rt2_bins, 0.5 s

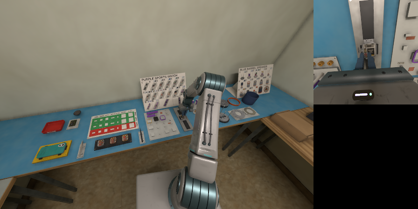R 608 -175 31, 0 0 -100, -12 99 0, 10. Base. Camera 5 140 771, 71 -9 -70, -13 -99 0

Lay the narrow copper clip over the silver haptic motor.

0 128 128 136 128 128 128 231 128 128 128
